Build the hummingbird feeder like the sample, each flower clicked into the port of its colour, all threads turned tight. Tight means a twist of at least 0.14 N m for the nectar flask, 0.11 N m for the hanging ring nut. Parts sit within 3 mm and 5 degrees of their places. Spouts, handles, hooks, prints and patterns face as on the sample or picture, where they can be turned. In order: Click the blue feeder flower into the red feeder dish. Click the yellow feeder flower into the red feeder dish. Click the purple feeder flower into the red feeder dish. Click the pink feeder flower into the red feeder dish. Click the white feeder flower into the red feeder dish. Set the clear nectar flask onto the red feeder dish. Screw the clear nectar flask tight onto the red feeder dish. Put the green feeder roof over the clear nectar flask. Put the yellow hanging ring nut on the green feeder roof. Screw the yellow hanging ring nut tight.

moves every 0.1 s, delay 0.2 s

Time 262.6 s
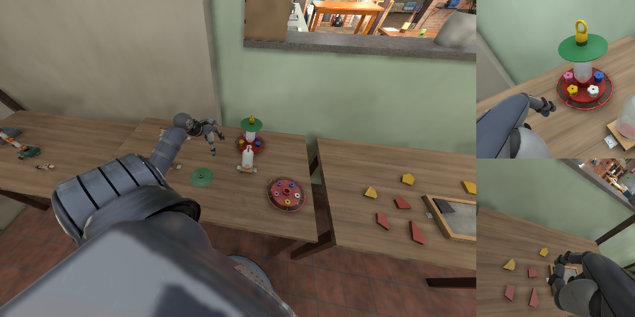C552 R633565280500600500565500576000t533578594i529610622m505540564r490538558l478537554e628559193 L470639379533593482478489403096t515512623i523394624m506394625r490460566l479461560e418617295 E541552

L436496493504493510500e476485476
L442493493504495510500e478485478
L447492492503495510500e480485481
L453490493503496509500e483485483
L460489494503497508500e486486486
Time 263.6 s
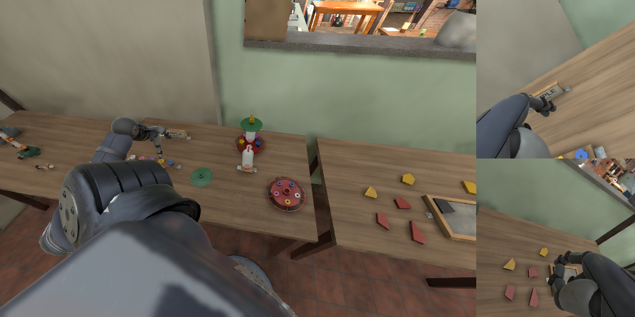C552 R633565280500600500565500576000t533578594i529610622m505540564r490538558l478537554e628559193 L411633373503600499500499400096t515512623i523394624m506394625r490460566l479461560e397602272 E541552

hold
hold
Lt500499500i500502501m500501500
L500506500t500491501i500512501m500509500
L500512500t500488501i500514501m500512500
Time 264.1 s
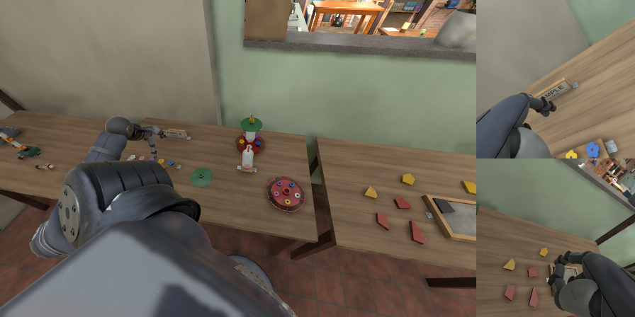C552 R633565280500600500565500576000t533578594i529610622m505540564r490538558l478537554e628559193 L408632372500600500501500400096t515512623i523395624m506394625r490460566l479461560e396601271 E541552

L500515500t500486501i501511500m500512500
L500516500t500489500i501510500m500512500
L500516500t500489500i500511500m500512500
L500515500t500487500i500511500m500512500
L500514500t500488500i500511500m500512500
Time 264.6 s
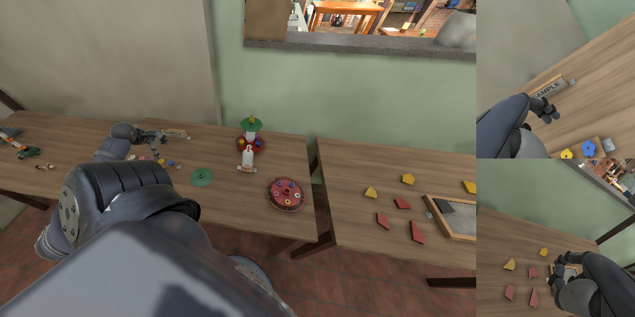C552 R633565280500600500565500576000t533578594i529610622m505540564r490538558l478537554e628559193 L408639372500600500501500400067t515494624i524414626m506411625r490460566l479461560e397603270 E541552

L500515500t500490500i500505500m500507500
L500516500t500498500i500505500m500505500
L500515500t500498500m500503500
L500515500t500495499i500505499m500504499r500500499l500500499
L500515500t500498500i500501500m500501500l500501500
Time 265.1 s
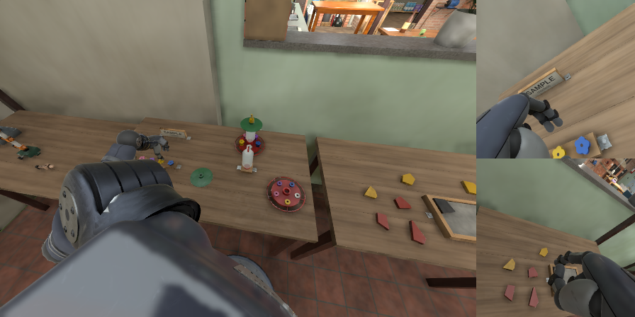C552 R633565280500600500565500576000t533578594i529610622m505540564r490538558l478537554e628559193 L408647372500600500501500400041t515481625i524426626m506425625r490460566l479461560e399605269 E541552

L500516500i500499500
L500515500
L500514500
L501514499l500499500
L501508499
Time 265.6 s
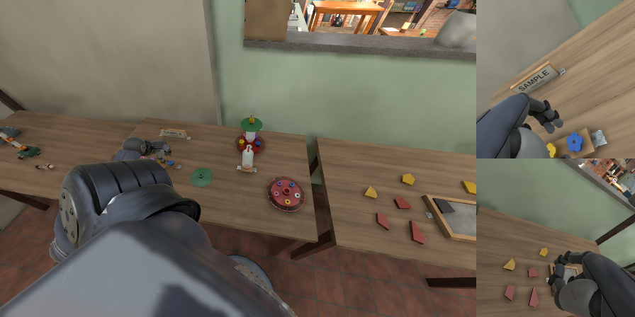C552 R633565280500600500565500576000t533578594i529610622m505540564r490538558l478537554e628559193 L408656372500600500501500400037t515479624i524427625m506427625r491460566l479462560e402608269 E541552

L500502500
Lr500500501
hold
L500501500
L502509502
L504518504t500495500i500505500m500504500
L503520504m500505500
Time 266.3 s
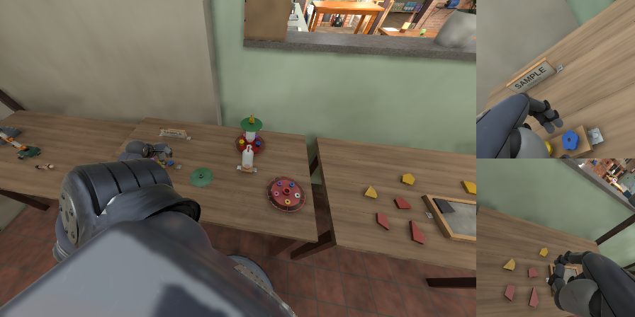C552 R633565280500600500565500576000t533578594i529610622m505540564r490538558l478537554e628559193 L409660373500600500501500400037t515479624i524427625m506427625r491460566l479461560e403609269 E541552

L500516501t500495500i500506500m501505500
L500509500t500495500i500506500m501505500
Lt500496500i500506500m500505500
Lt500499500i500501500m500501500
Lt502482495i498508497m499507497r500500498l500500499
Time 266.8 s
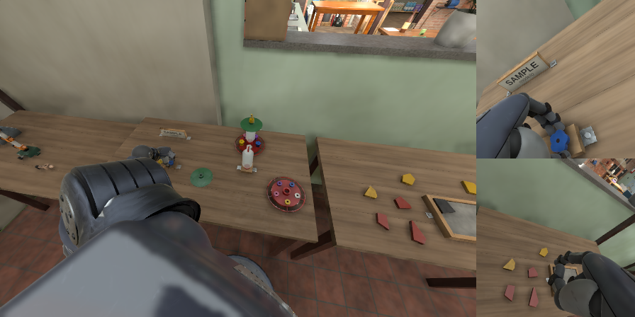C552 R633565280500600500565500576000t533578594i529610622m505540564r490538558l478537554e628559193 L410667374500600500501500400025t515474625i524434626m507433626r491460566l479461560e405611270 E541552

Lt504466486i497516494m499515493r500500497l501500497
Lt506456478i497523491m499521490
Li497523491r500500497l501500497
L500498500i496524491m499522490r499500497
L500494500t505459479l500500498
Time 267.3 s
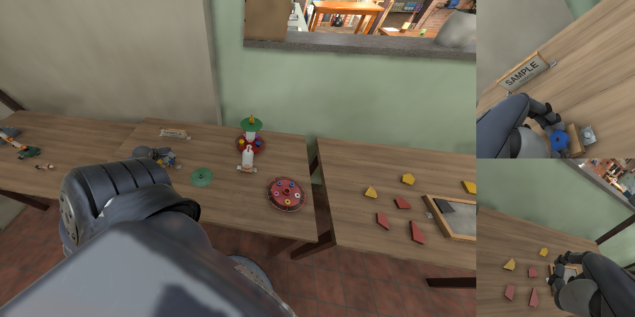C552 R633565280500600500565500576000t533578594i529610622m505540564r490538558l478537554e628559193 L409667374500600500501500400020t516470624i526435625m506435625r491460563l479461557e405611270 E541552

L500489500i495524490r500500497l500500498
L502485499
L512483496500503501500r500499497l500499498
L525484492500506501500
L538489487500508500500
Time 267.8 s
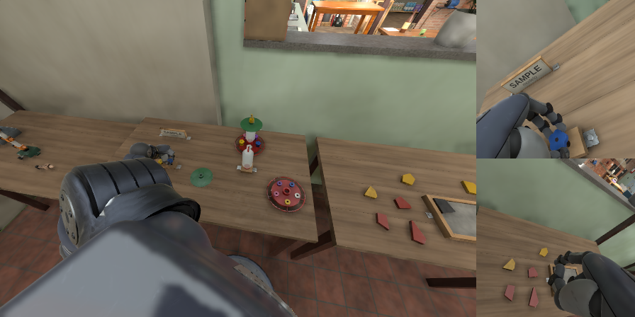C552 R633565280500600500565500576000t533578594i529610622m505540564r490538558l478537554e628559193 L410662373500600500500500400018t516470624i526437625m502436625r490460559l479460554e404610269 E541552

L547494483500510500500m503521489r500499498l500499498
L550495482500511500500
L550494482500512499500
L550494481499512499500t503461479m505523488r499498499
L549494481499511500500
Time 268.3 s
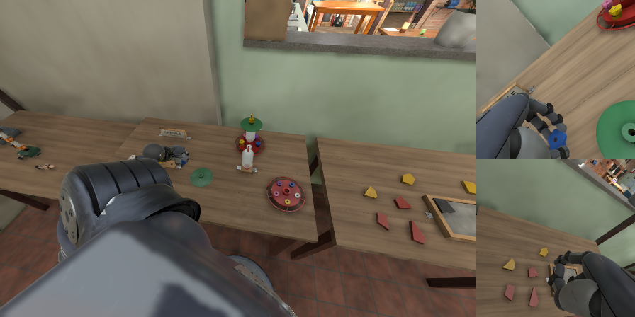C552 R633565280500600500565500576000t533578594i529610622m505540564r490538558l478537554e628559193 L436656365499600501481500402016t517468623i527438625m499436625r490458556l478459551e406612265 E541552

L549494481500511500500
L550494481500511499500t505461480i495515494m494525488
L550494481500511499500t506475486i497511496m496513495
L550494482500512500500t501512507i500493505m498497505r501503510l501502509
L540495486500510500500t501511507i500496504
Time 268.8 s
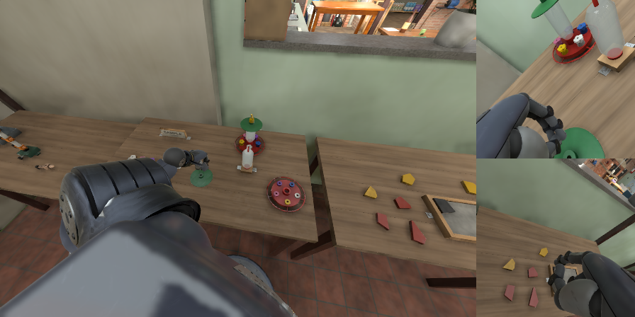C552 R633565280500600500565500576000t533578594i529610622m505540564r490538558l478537554e628559194 L463653355500600500461500408000t514450617i523449622m505445621r490457556l478459551e410615266 E541552

L519497493t501507505i500499502m501500502
Lt500499502i500505500m501504500
L499501500
Lt500497500
Lt502481492i498510496m499508496r499500499l500500498
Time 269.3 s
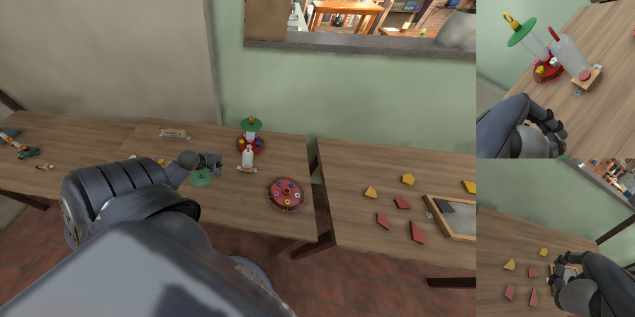C552 R633565280500600500565500576000t533578594i529610622m505540564r490538558l478537554e628559193 L473652351499600501453500412000t515458625i524448626m506447625r491460566l479461560e413617268 E541552

Lt505465481i495517492m498516491r500500497
Lt505468482r500500497l501500497
Lt503479489i496510495m499510494r500500497
Lt502489495i497505498m499505498r500500497l501499497
Lt501498499i498501500m499501500r500500497
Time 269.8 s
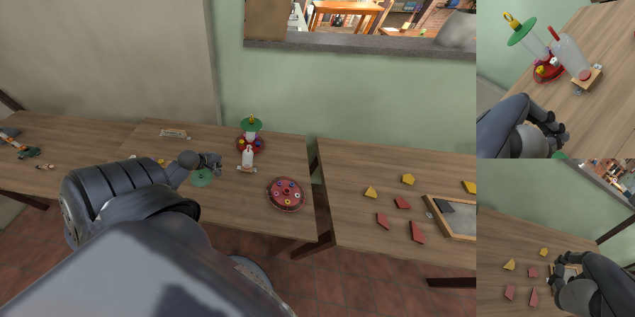C552 R633565280500600500565500576000t533578594i529610622m505540564r490538558l478537554e628559193 L473652351500600500453500412000t516452622i526451625m507449624r490460562l479461557e413617268 E541552

Lt501502500i499500501m499499501r500500497l500500498
Lr500499497l500500498
Lt501500499r499499499
Lr499498500
Lr500499501l500500501
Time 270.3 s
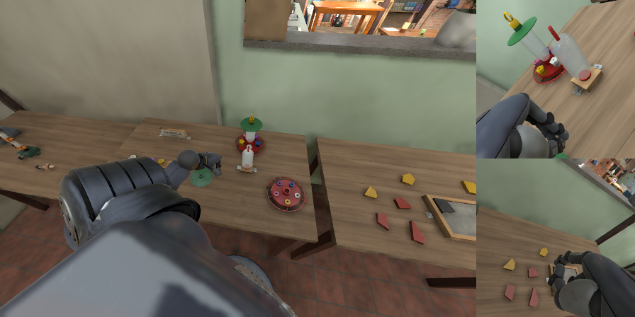C552 R633565280500600500565500576000t533578594i529610622m505540564r490538558l478537554e628559193 L473652351500600500453500412000t515456623i525449626m505448625r490459558l479460553e413617268 E541552

hold
Lr500500501
hold
Lm500501499
hold
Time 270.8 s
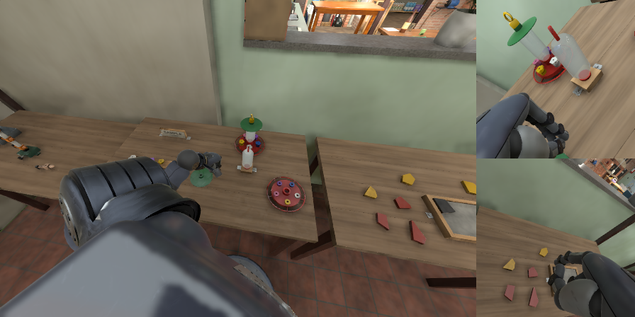C552 R633565280500600500565500576000t533578594i529610622m505540564r490538558l478537554e628559193 L473652351500600500453500412000t515456623i525449626m505448625r490459560l478460554e413617268 E541552

hold
Lm501501500r500500501
hold
hold
hold
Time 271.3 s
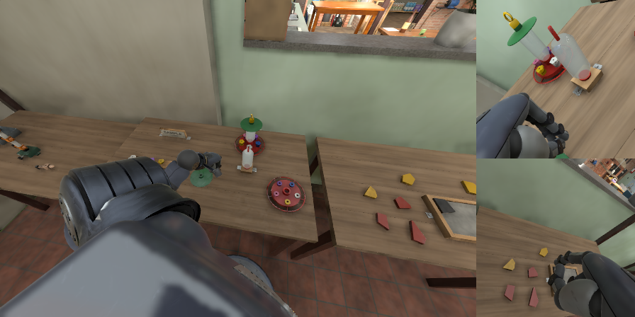C552 R633565280500600500565500576000t533578594i529610622m505540564r490538558l478537554e628559193 L473652351500600500453500412000t515456623i525449626m506448625r490459560l478460554e413617268 E541552

hold
hold
hold
hold
Li499501499
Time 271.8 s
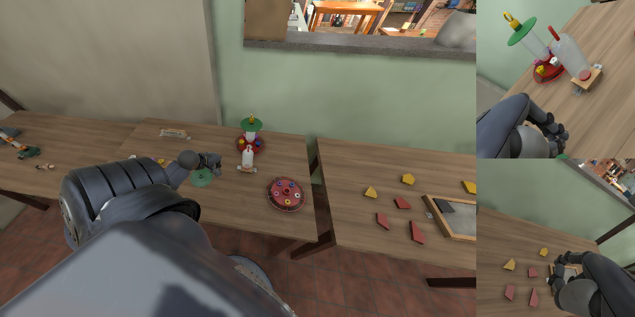C552 R633565280500600500565500576000t533578594i529610622m505540564r490538558l478537554e628559193 L473652351500600500453500412000t515457623i525449626m506448625r490459561l478460554e413617268 E541552

hold
Lt501498500
hold
hold
hold
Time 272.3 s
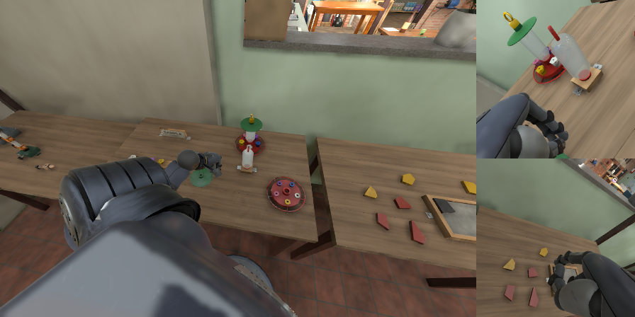C552 R633565280500600500565500576000t533578594i529610622m505540564r490538558l478537554e628559193 L473652351500600500453500412000t515456623i524449625m506448625r490459561l478460554e413617268 E541552

Lt501498499
hold
hold
L489500504500498500500
L477499508500496500500t501504500i501497500m500496500r500500501l500500501
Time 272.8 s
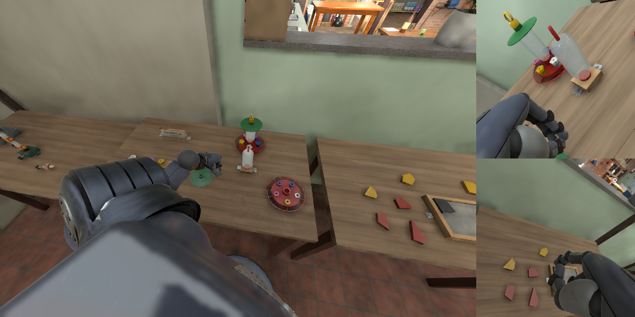C552 R633565280500600500565500576000t533578594i529610622m505540564r490538558l478537554e628559193 L473652351500600500453500412000t515456623i524449625m506448625r490459561l478460554e413617268 E541552

L465499513499493499500t501515502i502487502m500487501r500501503l500500502
L456500516499490500500t501522501i501482501m500484500r500502504
L450499518500488500500t500519501i501482500m500484500l500500502
L449499518501488500500i498489499r500500502
L449499519500489500500t499504500i498495499l500500502
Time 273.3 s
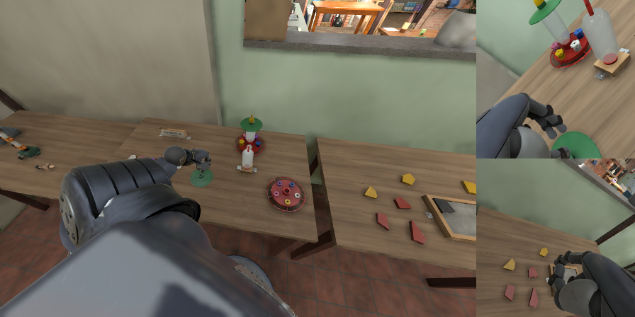C552 R633565280500600500565500576000t533578594i529610622m505540564r490538558l478537554e629559193 L454652358500600500466500406029t516476624i526432626m506432625r490461564l478460557e408613265 E541552

L449499519500489501500i498499499r500499501
L450499519500488501500t499500500
L450499518500488500500l501501501
L451499518500489500500
L455499516501489501500
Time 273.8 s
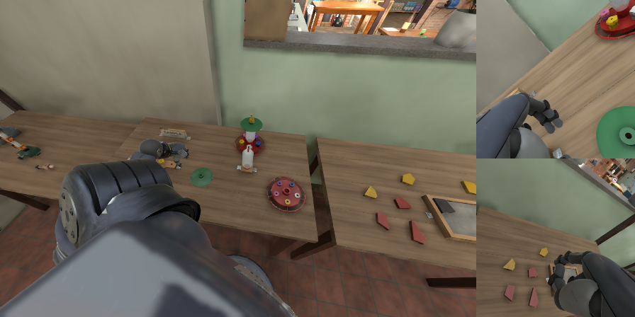C552 R633565280500600500565500576000t533578594i529610622m505540564r490538558l478537554e628559193 L429651367500600500485500401038t515480624i523427625m506427625r490460566l478460559e404610266 E541552

L465499513501491501500
L476499509500494500500
L488499504
L496500501
hold
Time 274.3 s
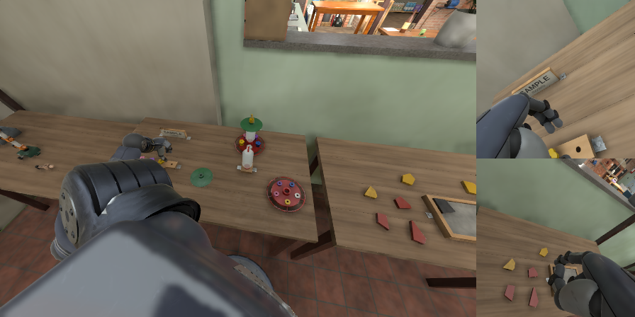C552 R633565280500600500565500576000t533578594i529610622m505540564r490538558l478537554e628559193 L410651373501600500501500400037t515480624i523427625m506427625r490460566l479461559e402608270 E541552

hold
L498497492500499501500
L493494483500497501500
L489492472500494500500
L486489465500492500500
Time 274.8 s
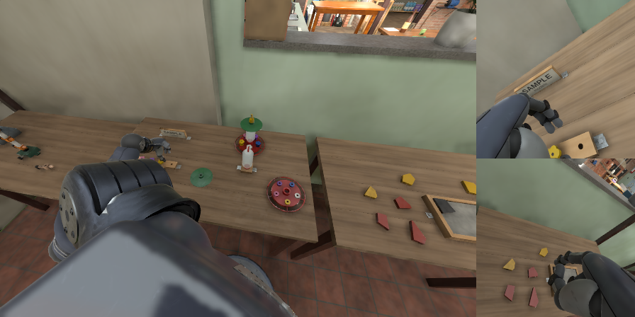C552 R633565280500600500565500576000t533578594i529610622m505540564r490538558l478537554e628559193 L408650370500600500503500400037t515480624i523427625m506427625r490460566l479461559e401607266 E541552

L484488461500491500500
L483488461500491500500
L484489463500492500500
L486489466500493500500
L489492474499494500500
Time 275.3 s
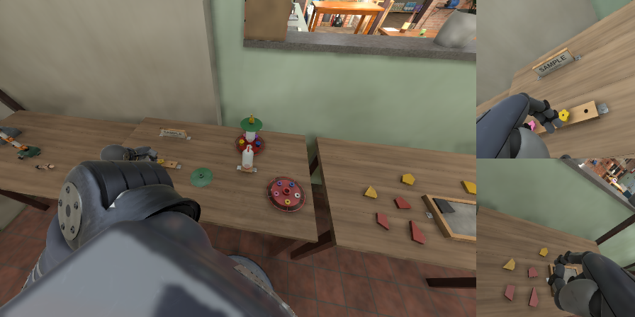C552 R633565280500600500565500576000t533578594i529610622m505540564r490538558l478537554e628559194 L401644352500600500517501401037t515480624i523427625m506427625r490460566l479461559e403606251 E541552

L492495482499496500500
L496497491
hold
hold
hold
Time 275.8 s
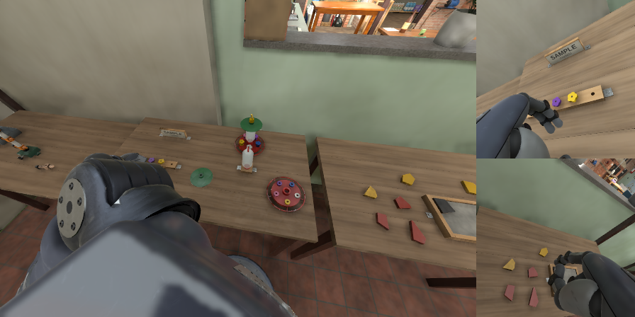C552 R633565280500600500565500576000t533578594i529610622m505540564r490538558l478537554e628559194 L397640342500600500524500403037t515480624i523427625m506427625r490460566l479461559e406603239 E541552

L501500496500505500500
L503500493500510500500
L503499492500515500500
L502499493500518499500
L501499493500519499500e497493496
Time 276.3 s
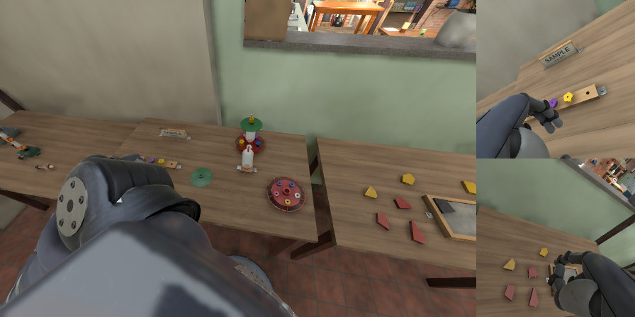C552 R633565280500600500565500576000t533578594i529610622m505540564r490538558l478537554e628559193 L397641340499600500515500401037t515480624i523427625m506427625r490460566l479461559e405600237 E541552

L502500493500519500500e502501498
L503500494500519500500e504506501
L502499494500519500500e501503502
L502500493500519500500e499501503
L502499493500520500500e501505505
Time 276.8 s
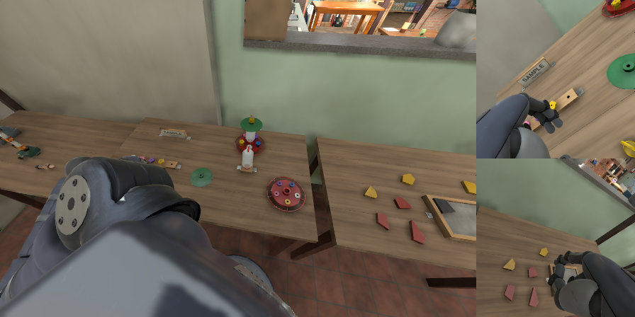C552 R633565280500600500565500576000t533578594i529610622m505540564r490538558l478537554e628559193 L399640336500600500479500402037t515480624i523427625m506427625r490460566l479461559e403597235 E541552

L502499493500520500500e499504506
L502500494500519500500e496499506
L502500493500519500500e499503508
L502499493500519500500e505513512
L502499494500519500500e504513513
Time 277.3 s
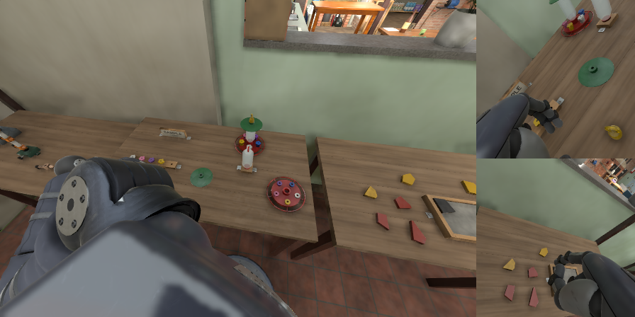C552 R633565280500600500565500576000t533578594i529610622m505540564r490538558l478537554e628559193 L400640332500600500446500416037t515480624i523427625m506427625r490460566l479461559e403598237 E541552

L502500494499519500500e497504511
L502500494499519500500
L502500493499519500500
L502499493500519500500
L502499494500518500500
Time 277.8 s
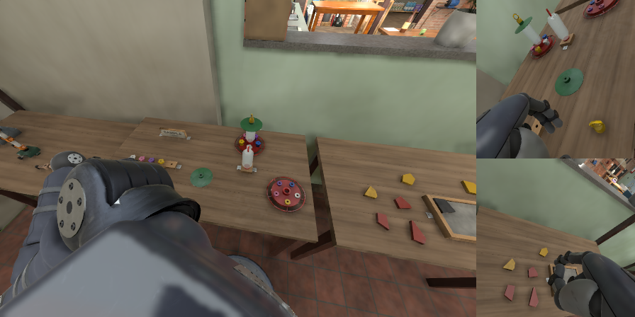C552 R633565280500600500565500576000t533578594i529610622m505540564r490538558l478537554e628559193 L401640329500600500420500441037t515480624i523427625m506427625r490460566l479461559e402601243 E541552

L502500496500511500500
L501500498500504500500
hold
hold
L492501492500495500500e508506494
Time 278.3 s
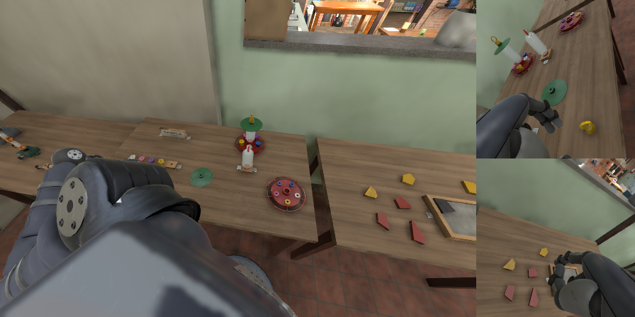C552 R633565280500600500565500576000t533578594i529610622m505540564r490538558l478537554e628558193 L402639327500600501409500459037t515480624i523427625m506427625r490460566l479461559e399598245 E541552

L484502482499491500500e516511486
L479502474500486500500e518508478
L476502471500483500500e517502473
L475502468500482500500
L475503468500481500500
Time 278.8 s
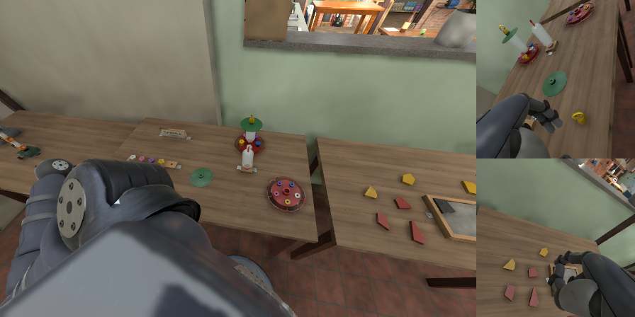C552 R633565280500600500565500576000t533578594i529610622m505540564r490538558l478537554e628559193 L395640318500600500417500445037t515480624i523427625m506427625r490460566l479461559e405601240 E541552

L474503469500481500500
L474503470500482500500e519504483
L474503470500482500500e523513491
L475503469499481500500e524518498
L475503469499481500500e522518502
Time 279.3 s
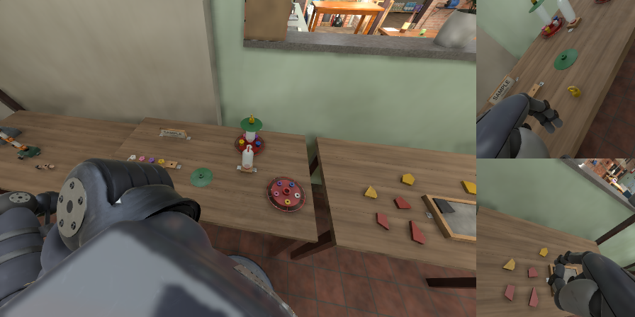C552 R633565280500600500565500576000t533578594i529610622m505540564r490538558l478537554e628559193 L380642300500600501443501418037t515480624i523427625m506427625r490460566l479461559e417603226 E541552

L475503469500482501500e519517505
L474503469500482501500e515516507
L474503469499481500500e511514510
L474503470499481500500e508512512
L475502471499482500500e505511514
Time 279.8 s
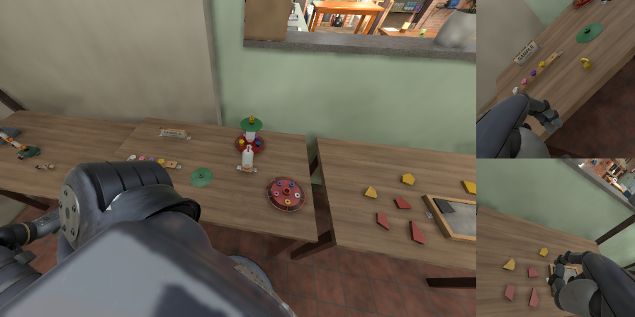C552 R633565280500600500565500576000t533578594i529610622m505540564r490538558l478537554e628559194 L366643283500600500475501403037t515480624i523427625m506427625r490460566l479461559e426612229 E541552

L479502475499486500500e502509513
L485502482500490501500e500507511
L492501491500494501500e500504507
L497500497
hold
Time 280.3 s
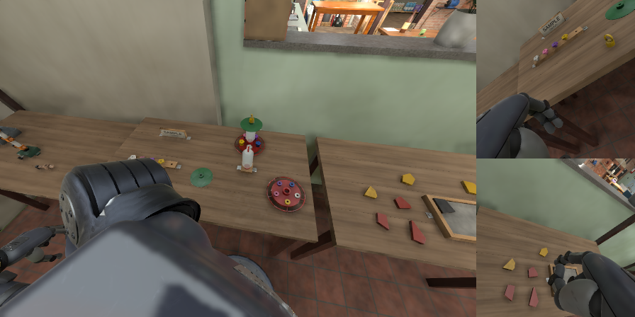C552 R633565280500600500565500576000t533578594i529610622m505540564r490538558l478537554e628559193 L357644271500600501499501400037t515480624i523427625m506427625r490460566l479461559e427616235 E541552

hold
L503499499500508500500
L507498498500516500500
L508498497500519500500
L508498496500519500500e491489491
L508497496500519500500e490487488
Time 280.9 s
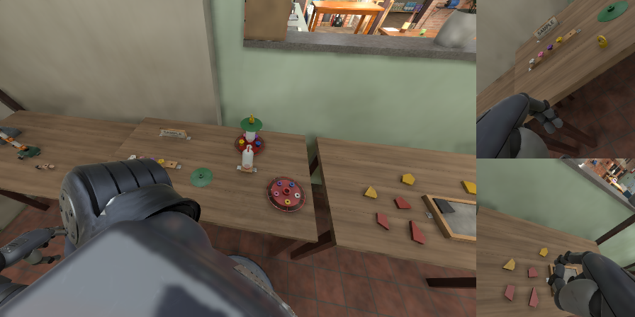C552 R633565280500600500565500576000t533578594i529610622m505540564r490538558l478537554e628559193 L359644270500600500484500401037t515480624i523427625m506427625r490460566l479461559e425614233 E541552

L508497496500519500500e491488489
L508498496500519500500e491488491
L507498497500519500500e491488492
L508498497500519499500e491487492
L508498497500519500500e491487492
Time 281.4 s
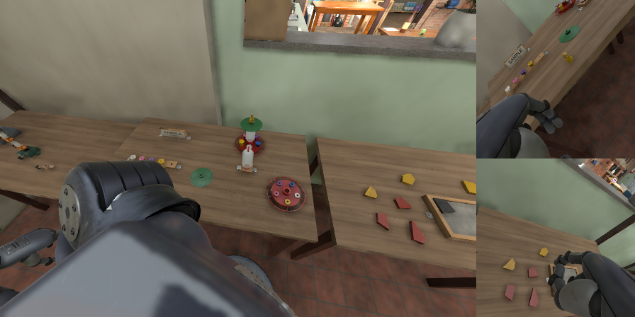C552 R633565280500600500565500576000t533578594i529610622m505540564r490538558l478537554e628559194 L363643269499600500454500411037t515480624i523427625m506427625r490460566l479461559e422609229 E541552

L508498496500519500500e492487492
L507498496500519500500e491485491
L507497496500519500500e491487493
L508498497500519500500e492486493
L508498497500518499500e492484492
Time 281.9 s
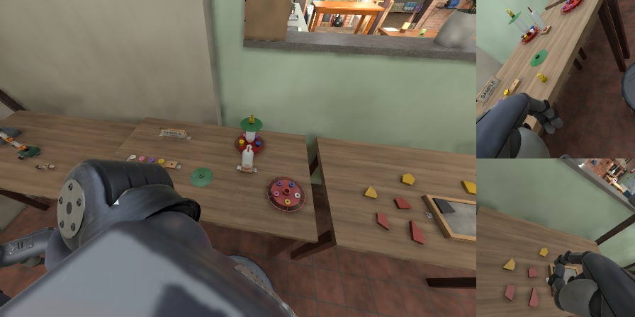C552 R633565280500600500565500576000t533578594i529610622m505540564r490538558l478537554e628559193 L367642266499600500423500436037t515480624i523427625m506427625r490460566l479461559e416600223 E541552

L508498496500518499500
L508498496500519500500
L508498497500519500500e494490497
L508498497500519500500e493486495
L507497497500519500500e493484494
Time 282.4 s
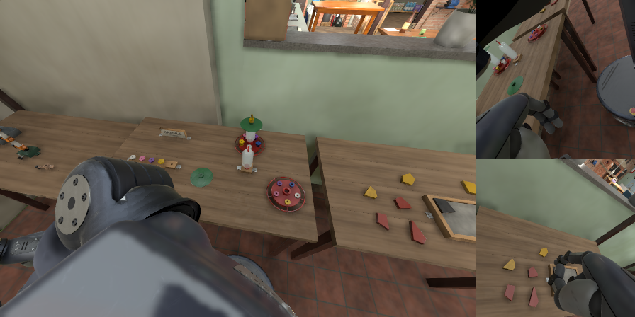C552 R633565280500600500565500576000t533578594i529610622m505540564r490538558l478537554e628559194 L371641265500600500407500463037t515480624i523427625m506427625r490460566l479461559e414595221 E541552

L507498496500519500500e493484494
L507498497500517500500e494486495
L505499498500511500500e496492498
hold
L500500500
